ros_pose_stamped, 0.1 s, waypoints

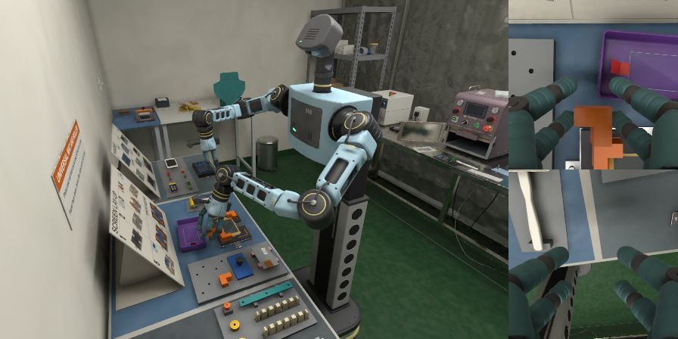R 395 -310 145, -10 1 -100, -15 -99 0, 42, tips 19 -29 131, 19 29 131, -19 29 131, -19 -29 131. L 529 62 77, 43 0 -90, -1 -100 -1, 27, tips 19 22 131, 19 -22 131, -19 -24 131, -19 24 131. Base. Camera 685 845 708, -36 -82 -45, -92 40 -1
right_pose: {position: {x: 0.3950, y: -0.3103, z: 0.1447}, orientation: {x: -0.996, y: 0.075, z: 0.048, w: 0.004}}
right_gripper: {position: 0.0418}
right_thumb: {thumb_x: 0.0186, thumb_y: -0.0290, thumb_z: 0.1307}
right_index: {index_x: 0.0186, index_y: 0.0290, index_z: 0.1308}
right_middle: {middle_x: -0.0186, middle_y: 0.0292, middle_z: 0.1310}
right_ring: {ring_x: -0.0186, ring_y: -0.0292, ring_z: 0.1310}
left_pose: {position: {x: 0.5286, y: 0.0620, z: 0.0774}, orientation: {x: -0.976, y: 0.006, z: -0.218, w: 0.004}}
left_gripper: {position: 0.0272}
left_thumb: {thumb_x: 0.0186, thumb_y: 0.0217, thumb_z: 0.1307}
left_index: {index_x: 0.0186, index_y: -0.0217, index_z: 0.1309}
left_middle: {middle_x: -0.0186, middle_y: -0.0244, middle_z: 0.1312}
left_ring: {ring_x: -0.0186, ring_y: 0.0242, ring_z: 0.1313}
base: {forward: 0.0000, left: 0.0000, turn_left: 0.000}

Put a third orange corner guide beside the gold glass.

right_pose: {position: {x: 0.3950, y: -0.3102, z: 0.1448}, orientation: {x: -0.996, y: 0.071, z: 0.047, w: 0.001}}
right_gripper: {position: 0.0421}
right_thumb: {thumb_x: 0.0186, thumb_y: -0.0300, thumb_z: 0.1305}
right_index: {index_x: 0.0186, index_y: 0.0291, index_z: 0.1307}
right_middle: {middle_x: -0.0186, middle_y: 0.0295, middle_z: 0.1310}
right_ring: {ring_x: -0.0186, ring_y: -0.0306, ring_z: 0.1309}
left_pose: {position: {x: 0.4847, y: -0.0424, z: 0.0692}, orientation: {x: -0.976, y: 0.005, z: -0.218, w: -0.003}}
left_gripper: {position: 0.0277}
left_thumb: {thumb_x: 0.0186, thumb_y: 0.0218, thumb_z: 0.1308}
left_index: {index_x: 0.0186, index_y: -0.0221, index_z: 0.1309}
left_middle: {middle_x: -0.0186, middle_y: -0.0113, middle_z: 0.1282}
left_ring: {ring_x: -0.0186, ring_y: 0.0112, ring_z: 0.1273}
base: {forward: -0.0001, left: 0.0001, turn_left: 0.000}
